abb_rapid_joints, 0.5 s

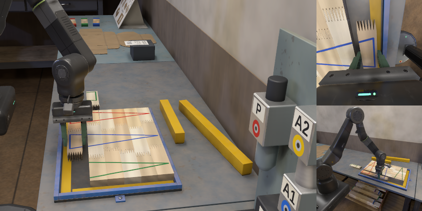R joints 34 46 97 0 37 55, 399 -309 27, 0 0 -100, -100 -1 0, 42. Torso joints 501. Base. Camera 447 -1388 619, 17 90 -41, 98 -17 2
MoveAbsJ [34.1,45.7,96.8,-0.1,37.4,55.2], vmax, fine, tool0;
g_MoveTo 42.2;
Set_torso [500.6];
Set_base [0.0,0.0,0.0];

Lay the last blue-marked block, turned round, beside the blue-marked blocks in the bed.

MoveAbsJ [33.6,45.5,97.4,-0.1,37.0,55.7], vmax, fine, tool0;
g_MoveTo 57.2;
